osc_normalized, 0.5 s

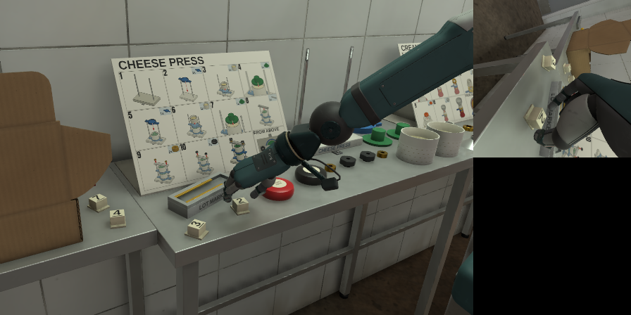R 319 -470 36, -22 -52 -83, 92 -39 1, 25, tips 15 19 124, 16 74 125, 6 44 74. Base. Camera 831 17 430, -65 -64 -40, -72 69 5

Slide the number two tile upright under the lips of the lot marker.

[-0.022, -0.005, 0.029, 0.329, -0.200, -0.374, 0.48, 0.000, 0.000, 0.000, 0.000, 0.000, 0.000, 0.000, 0.000, 0.000, 0.000, 0.000, 0.000]
